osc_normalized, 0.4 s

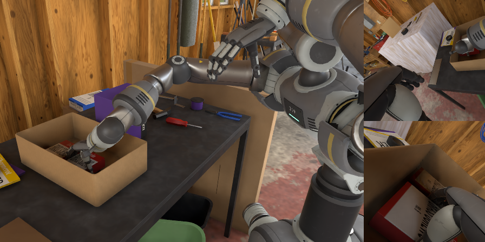R 846 -180 826, 13 -7 -99, 69 -71 14, 81, tips 12 -10 103, 18 95 100, 3 93 104, -11 94 100, -24 89 84. L 490 88 1205, 0 0 -100, -100 0 0, 81, tips 13 10 103, 18 -89 104, 3 -90 105, -11 -90 102, -24 -88 86. Camera 726 610 1366, -22 -87 -44, -97 22 6

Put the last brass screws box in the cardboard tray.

[0.000, 0.000, 0.040, 0.000, 0.000, 0.000, -1.00, 0.000, -0.036, -0.017, -0.003, -0.003, 0.005, 0.000, -0.003, -0.002, -0.001, -0.005, 0.001, 0.000, 0.007, -0.002, 0.000, 0.000, 0.000, 0.000, 0.000, 0.000, -1.00, 0.000, 0.000, 0.000, 0.000, 0.000, 0.000, 0.000, 0.000, 0.000, 0.000, 0.000, 0.000, 0.000, 0.000, 0.000]
